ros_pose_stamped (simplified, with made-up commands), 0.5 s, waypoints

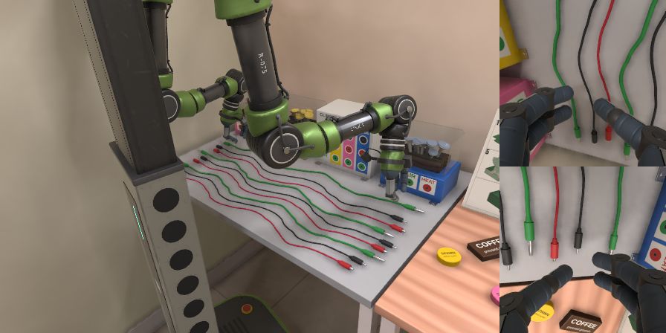R 464 -297 112, 29 -1 -96, 87 42 26, 20, tips 0 -19 145, 12 18 147, -12 18 147. L 314 336 107, 29 19 -94, -95 -5 -30, 21, tips 0 20 146, 12 -18 147, -12 -18 147. Base. Camera -267 -834 701, 41 77 -49, 85 -51 -10
right_pose: {position: {x: 0.4641, y: -0.2971, z: 0.1120}, orientation: {x: 0.534, y: 0.833, z: 0.076, w: 0.125}}
right_gripper: {position: 0.0204}
right_thumb: {thumb_x: 0.0000, thumb_y: -0.0192, thumb_z: 0.1453}
right_index: {index_x: 0.0115, index_y: 0.0184, index_z: 0.1468}
right_middle: {middle_x: -0.0115, middle_y: 0.0184, middle_z: 0.1468}
left_pose: {position: {x: 0.3140, y: 0.3364, z: 0.1072}, orientation: {x: -0.724, y: 0.668, z: -0.044, w: 0.169}}
left_gripper: {position: 0.0209}
left_thumb: {thumb_x: 0.0000, thumb_y: 0.0199, thumb_z: 0.1455}
left_index: {index_x: 0.0115, index_y: -0.0181, index_z: 0.1468}
left_middle: {middle_x: -0.0115, middle_y: -0.0181, middle_z: 0.1468}
base: {forward: 0.0000, left: 0.0000, turn_left: 0.000}

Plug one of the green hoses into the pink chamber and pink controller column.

right_pose: {position: {x: 0.5503, y: -0.2728, z: 0.0574}, orientation: {x: 0.572, y: 0.819, z: 0.023, w: 0.044}}
right_gripper: {position: 0.0211}
right_thumb: {thumb_x: 0.0000, thumb_y: -0.0201, thumb_z: 0.1456}
right_index: {index_x: 0.0115, index_y: 0.0187, index_z: 0.1469}
right_middle: {middle_x: -0.0115, middle_y: 0.0187, middle_z: 0.1469}
left_pose: {position: {x: 0.3355, y: 0.4928, z: 0.0571}, orientation: {x: -0.763, y: 0.644, z: -0.008, w: 0.055}}
left_gripper: {position: 0.0212}
left_thumb: {thumb_x: 0.0000, thumb_y: 0.0196, thumb_z: 0.1462}
left_index: {index_x: 0.0115, index_y: -0.0185, index_z: 0.1469}
left_middle: {middle_x: -0.0115, middle_y: -0.0185, middle_z: 0.1469}
base: {forward: 0.0005, left: -0.0001, turn_left: 0.000}
